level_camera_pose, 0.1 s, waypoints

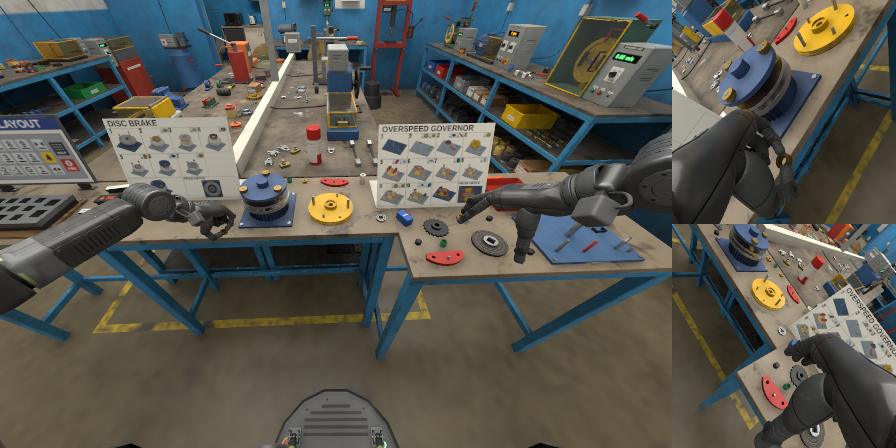R 296 322 288, 0 100 0, -50 0 86, 96, tips 15 -12 123, 21 106 124, 4 106 125, -13 107 122, -28 104 102. L -335 498 456, 0 100 0, -43 0 -90, 6, tips 18 -32 106, 18 -61 108, 7 -45 63, -10 -43 56, -22 -42 51. Base. Head 0 45. Camera 577, 0 71 71, 100 0 0
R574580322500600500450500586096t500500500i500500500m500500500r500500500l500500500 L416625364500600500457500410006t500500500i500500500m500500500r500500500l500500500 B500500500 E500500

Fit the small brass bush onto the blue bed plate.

L416625364501600500457500410000t500493497i501508496l501502501 B512406529 E499500
